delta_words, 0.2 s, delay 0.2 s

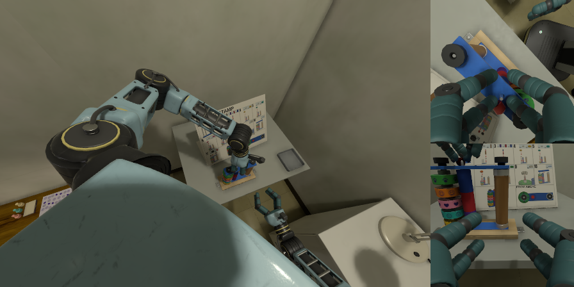R 224 701 156, -35 5 94, 94 0 35, 46, tips 19 -31 131, 19 31 131, -19 31 131, -19 -31 131. L 115 603 250, 16 98 -7, -42 0 -91, 10, tips 19 13 131, 19 -13 131, -19 -13 131, -19 13 131. Base. Head 39 58. Camera 788, 0 85 53, 100 0 0

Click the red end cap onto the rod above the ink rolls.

R right 0 open 1i500500500m500500500r500500500 L left 15 up 27 away 7 tipaway 0 open 1t500500500i500499500m500499501r500501501 B500500500 E499500
